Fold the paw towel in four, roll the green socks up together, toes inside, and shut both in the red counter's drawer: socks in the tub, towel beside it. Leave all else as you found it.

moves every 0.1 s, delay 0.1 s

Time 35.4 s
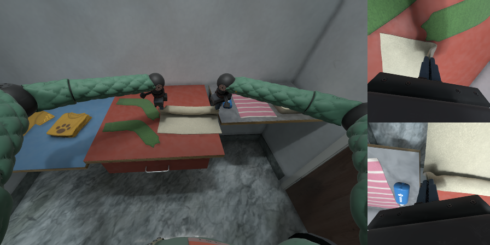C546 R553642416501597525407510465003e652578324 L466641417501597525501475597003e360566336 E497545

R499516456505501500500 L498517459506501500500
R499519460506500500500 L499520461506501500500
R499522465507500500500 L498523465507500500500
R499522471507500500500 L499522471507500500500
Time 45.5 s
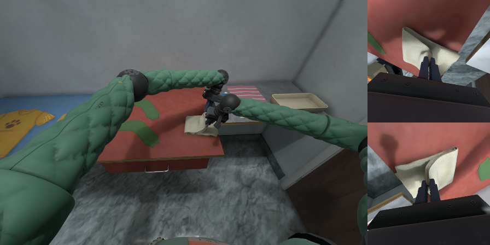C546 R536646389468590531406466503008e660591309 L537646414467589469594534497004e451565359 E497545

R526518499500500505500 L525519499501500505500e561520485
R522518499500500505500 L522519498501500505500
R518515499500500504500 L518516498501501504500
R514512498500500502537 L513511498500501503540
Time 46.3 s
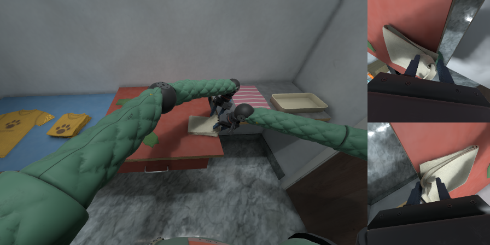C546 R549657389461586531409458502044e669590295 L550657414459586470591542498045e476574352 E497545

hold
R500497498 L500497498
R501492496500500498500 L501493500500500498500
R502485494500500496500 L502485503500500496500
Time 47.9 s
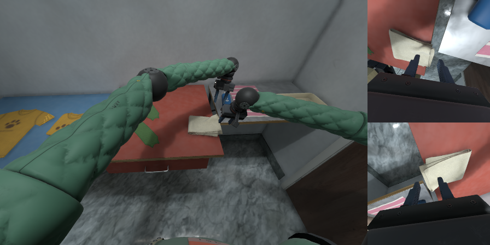C546 R554634380484594531402483503044e670580298 L556634423482594470598518497045e469562356 E497545

R498498498
R497498498
hold
R498498499
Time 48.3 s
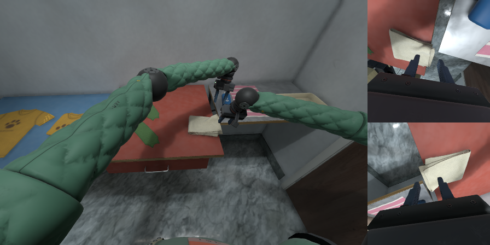C546 R554633380484594531402483503044e670580298 L556634423482594470598518497045e470562356 E497545

L498498498
hold
B499500500
B494505500
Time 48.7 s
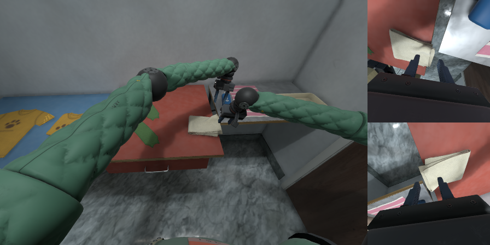C546 R554633380484594531402483503044e670580298 L555634423482594470598518497045e469562356 E497545

B484514500
B473523500
B464530501
B456537502
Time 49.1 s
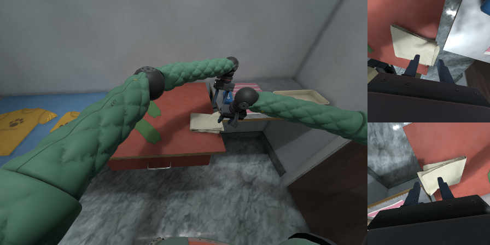C546 R552634377484594531402482503044e668580297 L553635420481593469598519497045e465561355 E497545

B453540502
L502499490 B451541502
B453540501
L507506502 B459535501
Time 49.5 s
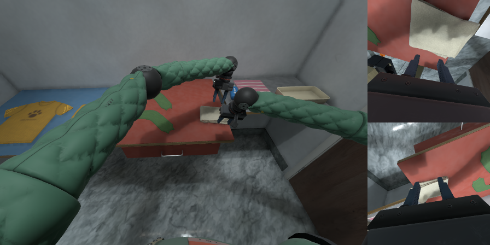C546 R553632379485594532401483502044e673580302 L555632421483594470598517497045e468561361 E497545

B467529500
B477520500
L499500503 B489510500
hold
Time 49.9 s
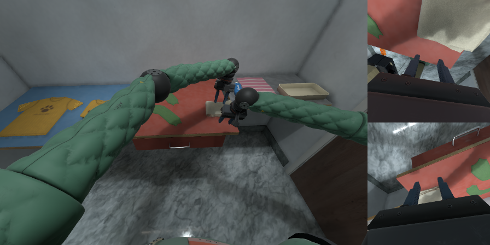C546 R555634381484594531402482503044e671581300 L557634424482594470598518497045e473563357 E497545

hold
hold
hold
hold
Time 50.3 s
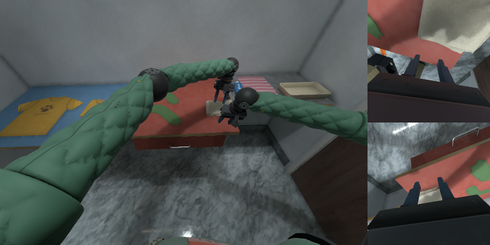C546 R554634380484594531402482503044e670580298 L556634423482594470598518497045e470563355 E497545

hold
hold
hold
hold
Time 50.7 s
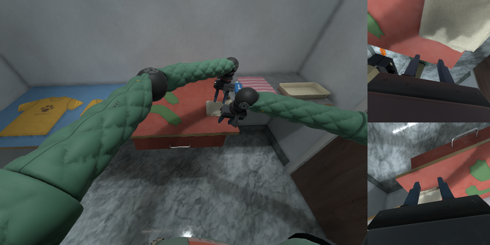C546 R554633380484594531402483503044e670580299 L556634423482594470598518497045e469562356 E497545

hold
L490497502502494500500
L481497508505486500503
L468498517509476499500
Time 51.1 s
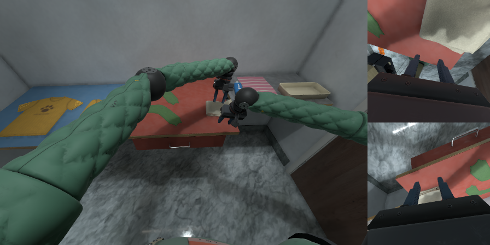C546 R554633380484594531402482503044e670580298 L553634424483594471598518503045e467562356 E497545

L460499523512469499506
L454499527513465500500e460499505
L456498526513464500500e463497503
L456497527513464499500e464497502
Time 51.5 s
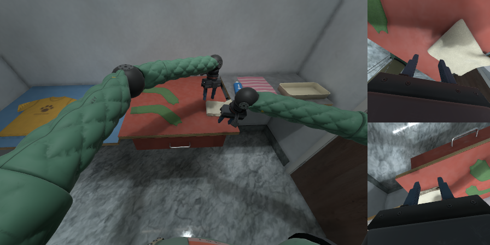C546 R554633380484594531402483503044e671580298 L538634434494598482587514547051e448561360 E497545

L453497528513464499504e465499501
L453498527510464500500e473501499
L452498527508463501500e481503499
L452498526505462500500e488504500
